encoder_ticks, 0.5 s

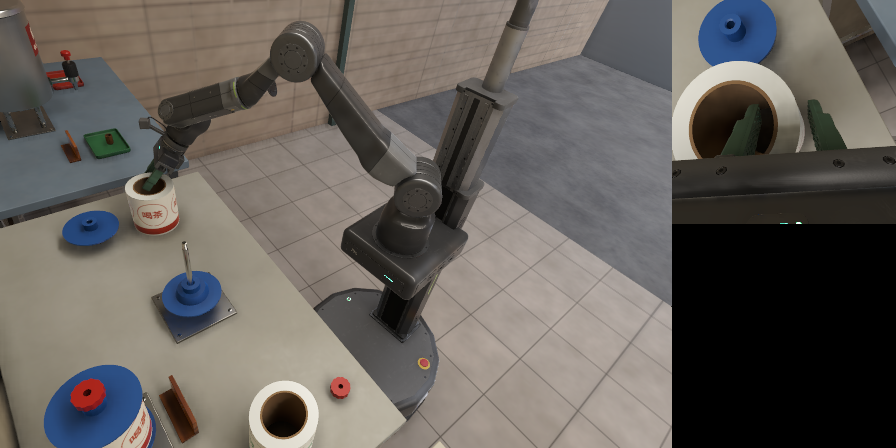R joints 55 57 60 38 37 127, 500 -578 114, 59 -19 -79, -43 -90 -10, 46. Torso joints 478. Base. Camera 858 360 855, -59 -44 -67, -69 71 14
2675,2696,2730,2477,2470,3494,46,478,0,0,2048

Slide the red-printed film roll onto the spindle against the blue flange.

2675,2697,2729,2476,2471,3495,0,478,0,0,2048
